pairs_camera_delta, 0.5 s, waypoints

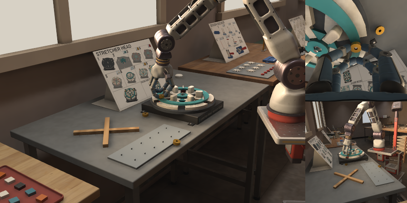R 34 -39 1553, -6 84 55, -95 12 -28, 20, tips 18 -18 145, 18 18 146, -18 5 141, -18 -5 141. Base. Camera 584, -2 -94 -34

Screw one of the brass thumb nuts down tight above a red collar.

position x=+4 y=-1 z=-1 rotation rx=+0.1 ry=+11.8 rz=+4.1 grip=-15 thumb thumb_x=+0 thumb_y=+24 thumb_z=-12 index index_x=+0 index_y=-34 index_z=-18 middle middle_x=+0 middle_y=-21 middle_z=-12 ring ring_x=+0 ring_y=+21 ring_z=-13 | base forward=+0 left=+0 turn_left=+0.0
